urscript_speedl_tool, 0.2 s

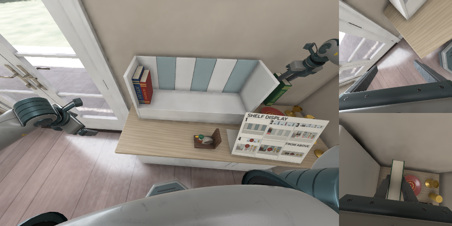R 701 453 597, 4 93 37, 100 -1 -8, 38. L -433 492 305, -19 90 40, 76 39 -52, 128. Base. Camera 1524, 0 79 61, 100 0 0

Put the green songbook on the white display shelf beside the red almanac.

speedl(in_tool([0.059, -0.020, -0.230, 0.00, 0.00, 0.00]), a=5) # right
rq_move(200) # right
speedl(in_tool([0.000, 0.000, 0.000, 0.00, 0.00, 0.00]), a=5) # left
rq_move(0) # left
set_base([0.000, 0.000, 0.00])
